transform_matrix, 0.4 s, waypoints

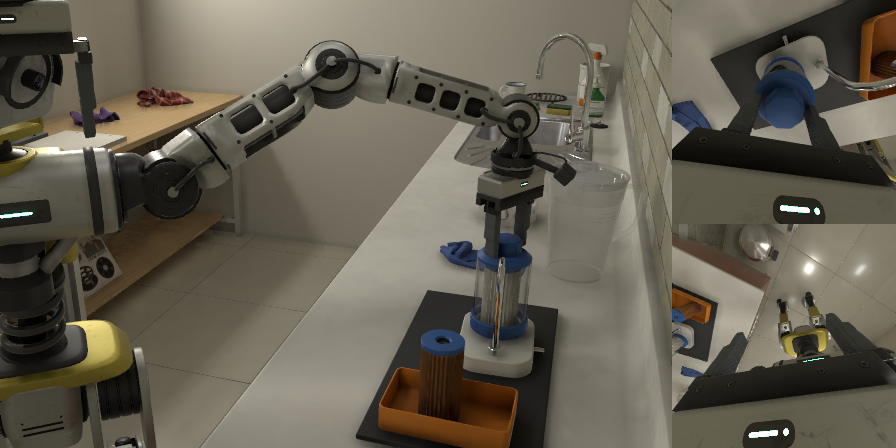R 337 53 477, 0 0 -100, 0 -100 0, 110. L 179 735 195, 0 1 -100, 32 -95 -1, 62. Base. Camera 1099 90 647, -87 33 -36, 36 93 0
right matrix: 1.000 0.000 0.001 0.337 0.000 -1.000 0.000 0.053 0.001 0.000 -1.000 0.477; gripper: 0.110
left matrix: 0.946 0.324 -0.003 0.179 0.324 -0.946 0.005 0.735 -0.001 -0.006 -1.000 0.195; gripper: 0.062
base: 0.000 0.000 0.000

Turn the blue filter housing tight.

right matrix: 1.000 0.000 0.000 0.338 0.000 -1.000 0.000 0.053 0.000 0.000 -1.000 0.478
left matrix: 0.931 0.365 -0.003 0.179 0.365 -0.931 0.005 0.735 -0.001 -0.006 -1.000 0.196; gripper: 0.038
